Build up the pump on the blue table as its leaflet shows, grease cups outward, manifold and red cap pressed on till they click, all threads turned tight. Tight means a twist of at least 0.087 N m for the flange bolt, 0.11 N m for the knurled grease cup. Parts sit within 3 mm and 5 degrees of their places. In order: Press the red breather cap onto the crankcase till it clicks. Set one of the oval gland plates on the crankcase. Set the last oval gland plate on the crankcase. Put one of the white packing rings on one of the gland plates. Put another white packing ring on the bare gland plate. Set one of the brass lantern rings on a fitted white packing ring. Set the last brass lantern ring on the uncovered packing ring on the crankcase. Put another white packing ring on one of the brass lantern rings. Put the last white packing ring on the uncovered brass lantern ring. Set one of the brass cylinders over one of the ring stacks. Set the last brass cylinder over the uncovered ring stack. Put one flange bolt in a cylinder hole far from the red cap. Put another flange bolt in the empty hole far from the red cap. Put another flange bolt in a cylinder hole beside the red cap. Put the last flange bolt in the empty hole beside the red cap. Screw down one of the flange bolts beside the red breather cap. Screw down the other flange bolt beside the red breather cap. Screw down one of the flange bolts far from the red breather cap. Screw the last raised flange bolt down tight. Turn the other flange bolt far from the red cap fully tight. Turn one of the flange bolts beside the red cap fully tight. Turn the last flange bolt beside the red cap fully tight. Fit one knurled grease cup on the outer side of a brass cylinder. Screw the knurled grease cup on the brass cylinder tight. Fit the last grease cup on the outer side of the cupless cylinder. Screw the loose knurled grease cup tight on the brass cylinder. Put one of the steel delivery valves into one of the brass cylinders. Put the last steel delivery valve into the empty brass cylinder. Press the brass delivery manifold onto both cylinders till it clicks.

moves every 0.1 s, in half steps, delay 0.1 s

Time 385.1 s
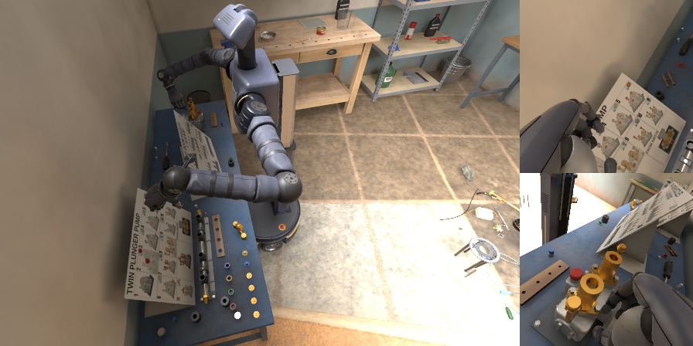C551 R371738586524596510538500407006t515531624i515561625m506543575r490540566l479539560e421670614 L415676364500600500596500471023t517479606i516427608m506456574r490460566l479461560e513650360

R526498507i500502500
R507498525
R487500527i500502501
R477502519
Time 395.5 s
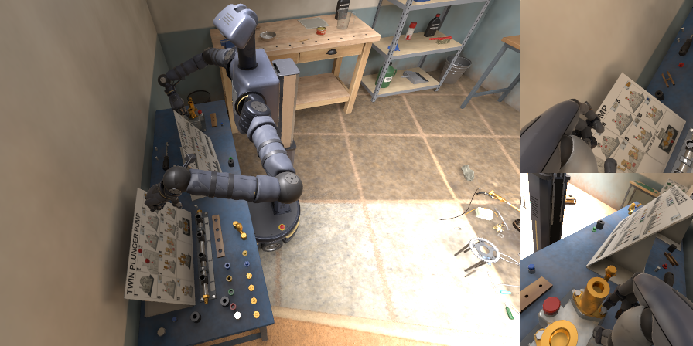C551 R376737571524597510538500407010t515531624i515570627m506544575r490540566l479539560e421670614 L416676364500600500596500471023t517479606i516427608m506456574r490460566l479461560e514650360

R507500476i501488497
R529498484i500497499
R526498507i500502501
R507500525
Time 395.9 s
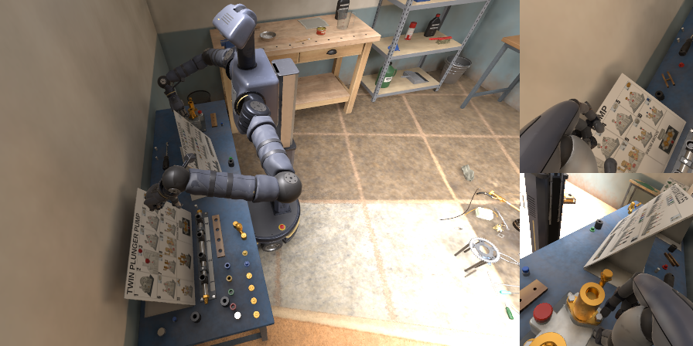C551 R379737568524597510538500408006t515531624i515561625m506544575r490540566l479539560e423670615 L415676364500600500596500471023t517479606i516427608m506456574r490460566l479461560e513650360

R488502529i500502501
R477502519
R475502497i500492498
R479502480i500487497
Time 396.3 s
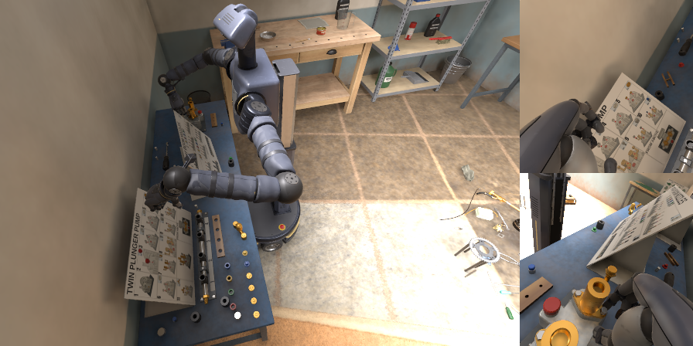C551 R376737571524597510538500407011t515531624i515570627m506544575r490540566l479539560e422670614 L416676364500600500596500471023t517479606i516427608m506456574r490460566l479461560e514650360

R505502476i501488497
R529500484i500497499
R526498507i500501501
R507498525i499503501
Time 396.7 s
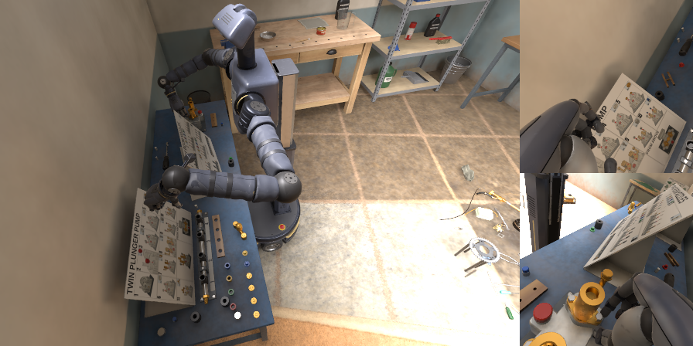C551 R379737568524597510538500407006t515531624i515561625m506544575r490540566l479539560e423670615 L415676364500600500596500471023t517479606i516427608m506456574r490460566l479461560e513650360

R488500529
R477502519
R475502497i501491499
R482502481i502488498
